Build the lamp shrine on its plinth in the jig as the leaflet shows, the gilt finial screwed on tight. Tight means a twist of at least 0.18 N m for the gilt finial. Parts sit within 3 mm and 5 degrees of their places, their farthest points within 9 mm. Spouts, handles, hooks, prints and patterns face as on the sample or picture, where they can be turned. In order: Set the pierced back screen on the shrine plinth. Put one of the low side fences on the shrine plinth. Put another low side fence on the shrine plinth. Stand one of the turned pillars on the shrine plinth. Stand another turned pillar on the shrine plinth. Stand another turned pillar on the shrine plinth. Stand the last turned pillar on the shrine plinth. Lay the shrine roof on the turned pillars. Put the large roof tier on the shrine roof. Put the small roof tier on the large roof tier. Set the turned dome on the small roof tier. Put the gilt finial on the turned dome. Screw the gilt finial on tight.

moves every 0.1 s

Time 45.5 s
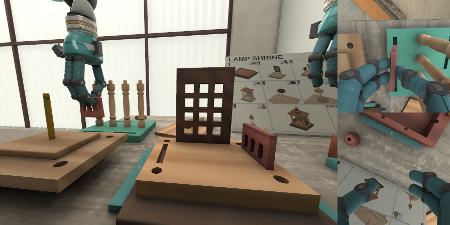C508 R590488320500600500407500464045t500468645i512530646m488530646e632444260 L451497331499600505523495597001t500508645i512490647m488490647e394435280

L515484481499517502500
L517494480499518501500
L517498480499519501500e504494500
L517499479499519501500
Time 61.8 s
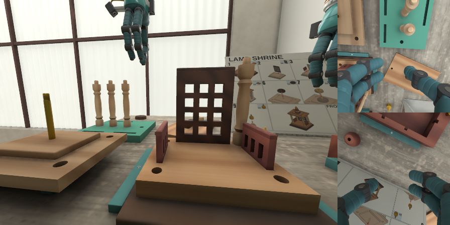C508 R590488320500600500407500464045t500468645i512530646m488530646e632444260 L481471339500600499512501599030t500524646i512477647m488477646e425423290

L465515523
L477516516
L489514508
L496508503
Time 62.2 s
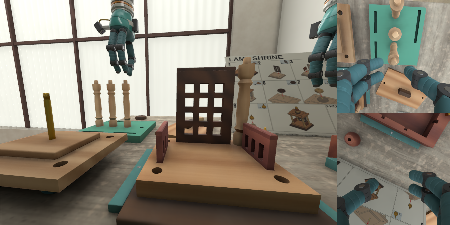C508 R590488320500600500407500464045t500468645i512530646m488530646e632444260 L467478347500600499512501599030t500524646i512477647m488477646e420428291

hold
hold
L501513500i500501500
L501525500501499501500
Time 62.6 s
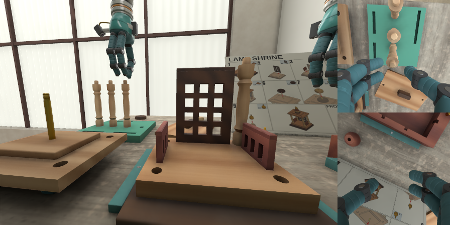C508 R590488320500600500407500464045t500468645i512530646m488530646e632444260 L467481348499600500512500599030t500524646i512477647m488477646e419429292

L500526500
L500519500
L500510500
hold
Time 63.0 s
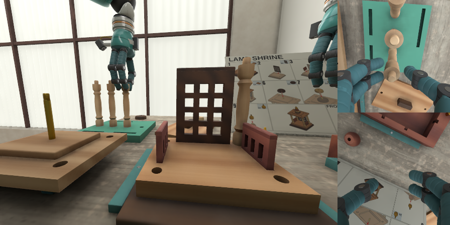C508 R590488320500600500407500464045t500468645i512530646m488530646e632444260 L467489348498600500511500599029t500524646i512478647m488477646e418432292

L500500500
hold
Lt500495500i500505500m500504500
Lt500487500i500512500m500512500
hold
Lt500492497i500507498m500506498
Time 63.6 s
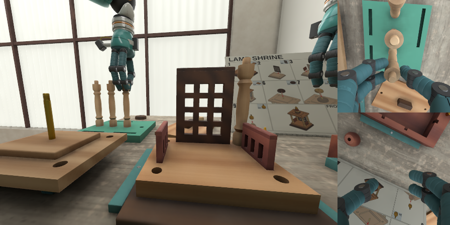C508 R590488320500600500407500464045t500468645i512530646m488530646e632444260 L467489348499600500511500599015t500516647i512485648m488484647e418432292

Lt500483491i500514493m500512494
Lt500475485i500520490m500519491
Lt500476487i500518491m500518492
L501498500t500480491i500516494m500516494
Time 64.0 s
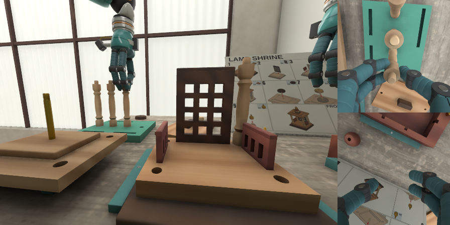C508 R590488320500600500407500464045t500468645i512530646m488530646e632444260 L467489348499600500511500599012t500514645i512486646m488485646e418432292

L501494500t500480490i500516493
L500484499e503490496
L501476497i500517493m500517493
L509470490
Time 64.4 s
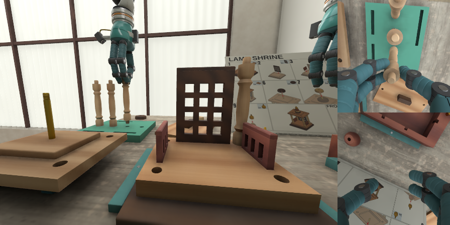C508 R590488320500600500407500464045t500468645i512530646m488530646e632444260 L467484347499600500511500599012t500514645i512486646m488485646e419429291

L517469480
L524477471499501500500
L528487466
L531495464499500500500
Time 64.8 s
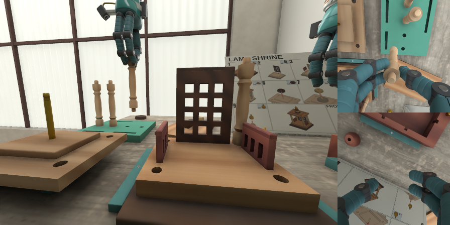C508 R590488320500600500407500464045t500468645i512530646m488530646e632444260 L477473336499600500512501599012t500514645i512486646m488485646e421422288

L531500463
L530506464499500500500
L529510465e511492498
L526514469499500500500
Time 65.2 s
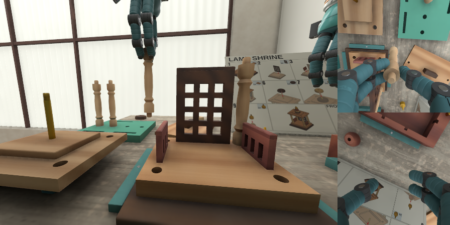C508 R590488320500600500407500464045t500468645i512530646m488530646e632444260 L491475320498600499512501599012t500514645i512486646m488485646e425419287

L522515473t500477488i500519492m500519492
L516513480t500480490i500517493m500517493
L510509488
L504504494
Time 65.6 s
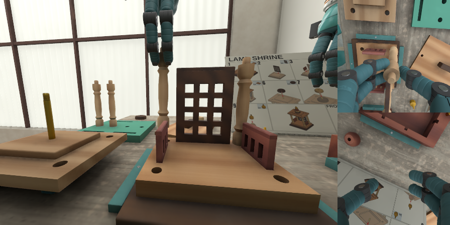C508 R590488320500600500407500464045t500468645i512530646m488530646e632444260 L498480310498600499512502599012t500514645i512486646m488485646e428418287

L501501498
hold
hold
L502503497
L504506495
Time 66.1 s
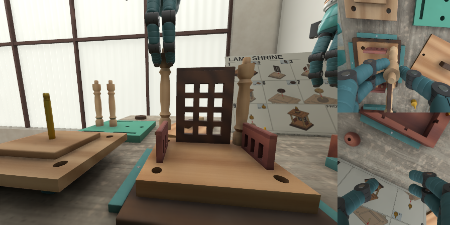C508 R590488320500600500407500464045t500468645i512530646m488530646e632444260 L498481310499600498512502599012t500514645i512486646m488485646e429418287

L503506496
L501505499
L500505500
L500506500
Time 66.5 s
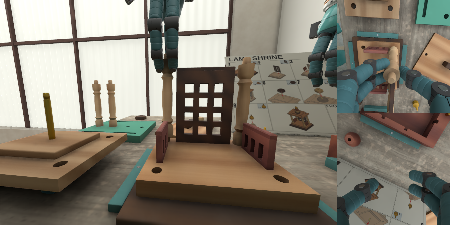C508 R590488320500600500407500464045t500468645i512530646m488530646e632444260 L499484308499600498512502599012t500514645i512486646m488485646e429419288

hold
hold
hold
L499503500
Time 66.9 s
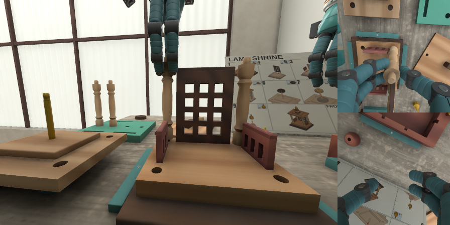C508 R590488320500600500407500464045t500468645i512530646m488530646e632444260 L499485308499600498512502599012t500514645i512486646m488485646e429419288

L499507500
L499508501
L499508501
L499509501t500479489i500518492m500519492
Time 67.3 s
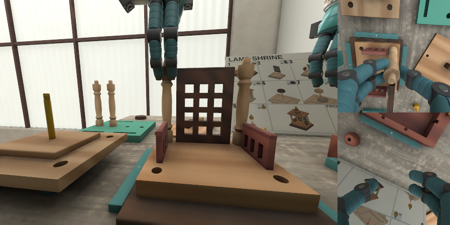C508 R590488320500600500407500464045t500468645i512530646m488530646e632444260 L499487309499600499512501599012t500514644i512486646m488485646e428420289

L500512500t500476488i500520491m500521491
Lt500473485i500522490m500522491
Lt500472484i500523490m500523490
L499506500
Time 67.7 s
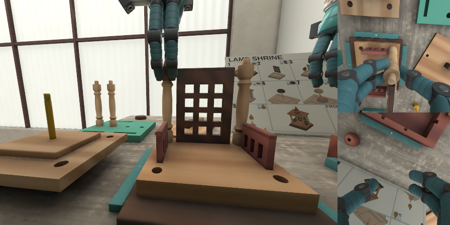C508 R590488320500600500407500464045t500468645i512530646m488530646e632444260 L499487309499600499512501599011t500514644i512487646m488485645e429420289

L499501500
hold
L500501500
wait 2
Lt500478489i500518492m500518493
Lt500492497i500506498m500506498
Lt500501500i500499500m500499500
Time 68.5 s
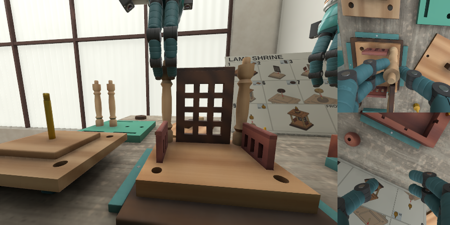C508 R590488320500600500407500464045t500468645i512530646m488530646e632444260 L499486308499600498512502599012t500514644i512486646m488485646e429420289

L500500501t500502500i500498500m500498500
L500500501500499500500t500503500i500497500m500497500
L500498500t500503500i500496500m500496500
L499487500t500506500i500493500m500494500
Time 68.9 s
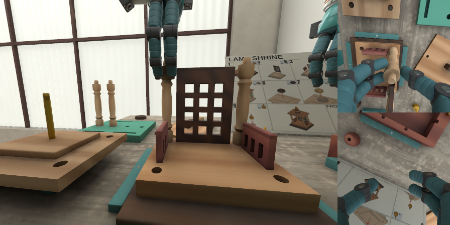C508 R590488320500600500407500464045t500468645i512530646m488530646e632444260 L499486309499600498511502599019t500518645i512483646m488481646e429420289

L497475503m500496500
L489467510i500497500e495489491
L480466518t500502501e490491491
L472472526e486497494
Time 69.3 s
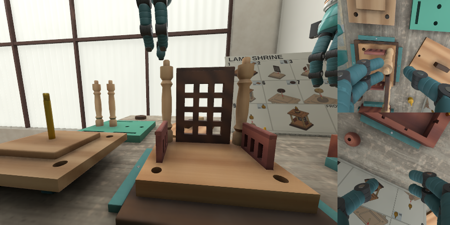C508 R590488320500600500407500464045t500468645i512530646m488530646e632444260 L494473313499600498511502599029t500523645i512478646m488477646e426416285

L467482531e484504498
L463491534e484507500
L463496535501501500500e485508500
L463499535e487509501
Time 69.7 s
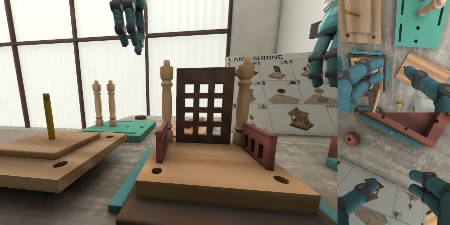C508 R590488320500600500407500464045t500468645i512530646m488530646e632444260 L479468328499600498512502599029t500524646i512478646m488477646e419419285

L463501534
L463504534
L464509533
L469515529501500500500
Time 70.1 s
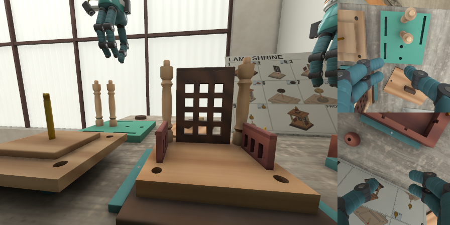C508 R590488320500600500407500464045t500468645i512530646m488530646e632444260 L464469341499600498512502599029t500524646i512478646m488477646e416424287

L476520523
L486521514
L495517505
L499509501
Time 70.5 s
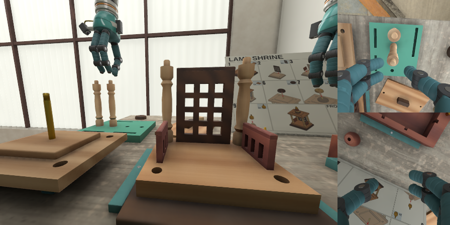C508 R590488320500600500407500464045t500468645i512530646m488530646e632444260 L456478349499600499512501599029t500524646i512478646m488477646e413429289

L500503500
hold
hold
L500512500t500499499m500499500
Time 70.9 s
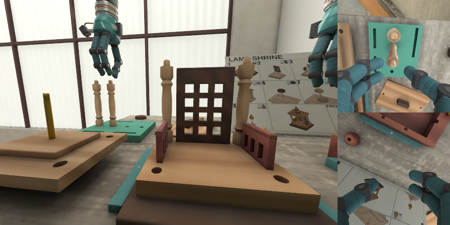C508 R590488320500600500407500464045t500468645i512530646m488530646e632444260 L456479349499600499512501599029t500524646i512478646m488477646e413429289

L500524500t500499500m500500501
L500526500
L500519500m500501500
L500510500
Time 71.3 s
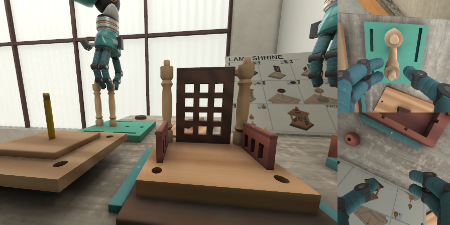C508 R590488320500600500407500464045t500468645i512530646m488530646e632444260 L455489349499600499512501599028t500523645i512478646m488477647e411433290

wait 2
L500500500
Lt500496500i500503500m500504500
Lt500488500i500511500m500512500
Li500511500
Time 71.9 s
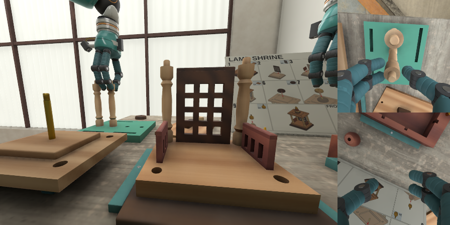C508 R590488320500600500407500464045t500468645i512530646m488530646e632444260 L455489349499600499512501599020t500519646i512481646m488482647e411433290

Lt500496498i500503499m500503499
Lt500486493i500509496m500509495
Lt500476487i500517492m500517492
Lt500473485i500521491m500521491
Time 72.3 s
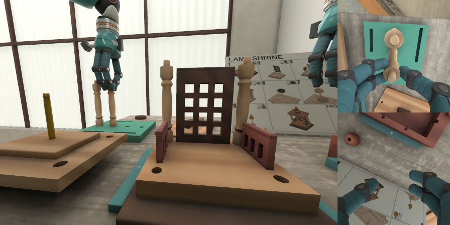C508 R590488320500600500407500464045t500468645i512530646m488530646e632444260 L455489349499600499512501599013t500514645i512484646m488485646e411433290

L500497500t500473485i500521490m500521490
L500493500t500473485i500523490m500522490
L501484500e504490497
L502474498
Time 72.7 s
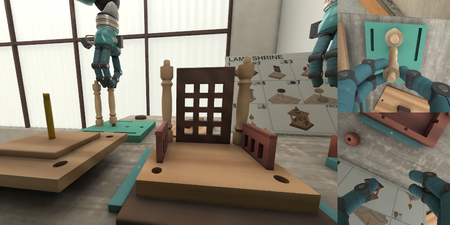C508 R590488320500600500407500464045t500468645i512530646m488530646e632444260 L456486349499600499512501599011t500514644i512484646m488486646e412432290

L507465490
L513462480
L520467471
L525476465
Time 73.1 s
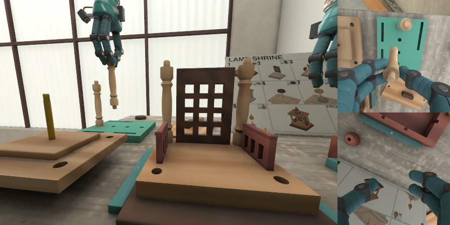C508 R590488320500600500407500464045t500468645i512530646m488530646e632444260 L461471341499600500512500599011t500514644i512484646m488486646e413424286

L528484461
L529490459
L530493459e505485491
L531494460499500500500e508485492
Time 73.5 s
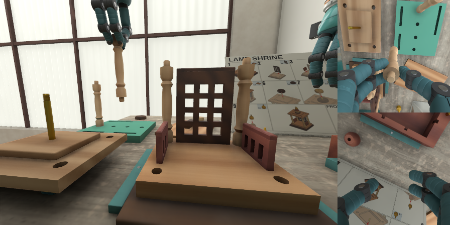C508 R590488320500600500407500464045t500468645i512530646m488530646e632444260 L474465324499600500512500599011t500514644i512484646m488486646e413418282

L532495460e510487494
L532497461e513489497
L533498461499500500500e515496503
L533498462e518497504
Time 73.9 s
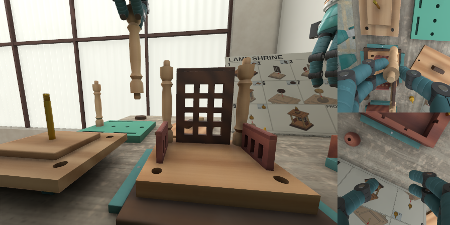C508 R590488320500600500407500464045t500468645i512530646m488530646e632444260 L488464306499600499512501599011t500514644i512484646m488486646e419413281

L534500463e521498506
L536500463e525499507
L536502465e529501509
L537503466499500500500e532502508
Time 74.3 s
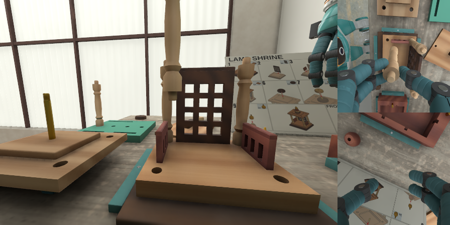C508 R590488320500600500407500464045t500468645i512530646m488530646e632444260 L503464290498600499512501599011t500514644i512484646m488486646e430412283

L539505468e536500505
L540509471e539506507
L541515478499500499500i500524489e540509507
L539521487
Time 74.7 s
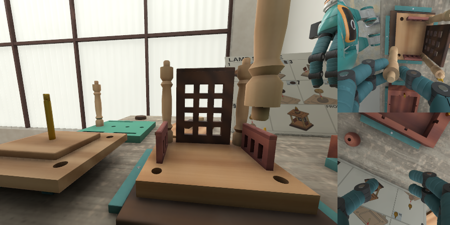C508 R590488320500600500407500464045t500468645i512530646m488530646e632444260 L519467278498600498512502599011t500514644i512484646m488486646e448414286

L532526500
L522529509
L508523513
L498514512
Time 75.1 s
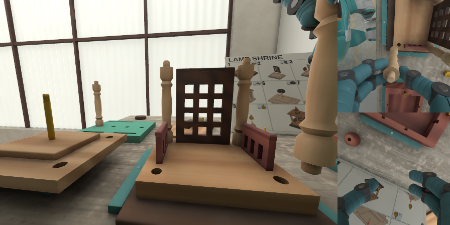C508 R590488320500600500407500464045t500468645i512530646m488530646e632444260 L531479279499600498512503599011t500514644i512484646m488486646e457420288

L496507507
hold
hold
hold
